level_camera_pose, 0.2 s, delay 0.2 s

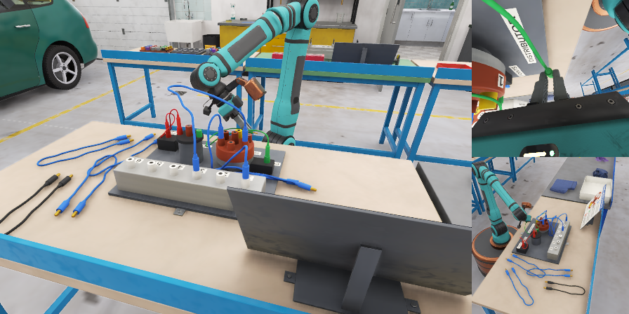R 39 412 914, 63 77 -10, 14 1 99, 11. Base. Camera 485, 0 50 87, 100 0 0
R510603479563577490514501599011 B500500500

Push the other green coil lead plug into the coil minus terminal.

R482589481532595505483500598000
